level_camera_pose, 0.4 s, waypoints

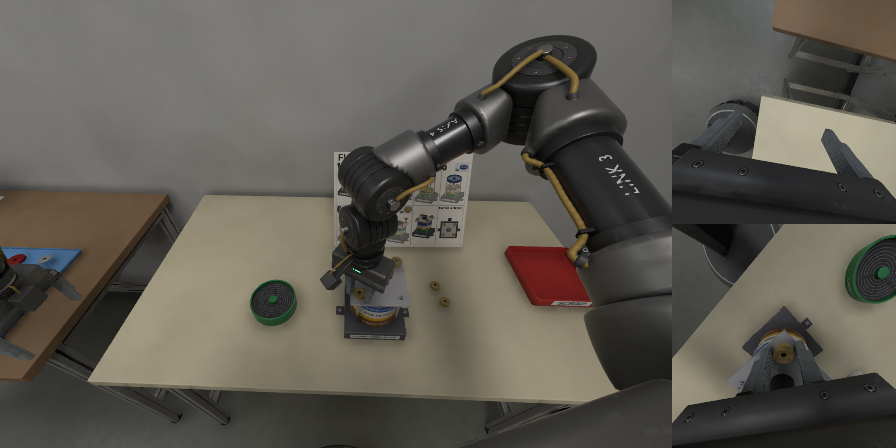R 50 503 310, 0 100 0, -85 0 52, 33. L -563 507 244, 0 100 0, 5 0 100, 110. Base. Camera 1519, 0 69 72, 100 0 0
R513626327500600500415500552033 L359627311500600500505500600110 B500500500

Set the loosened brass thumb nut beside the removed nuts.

R513626328500600500501500600033
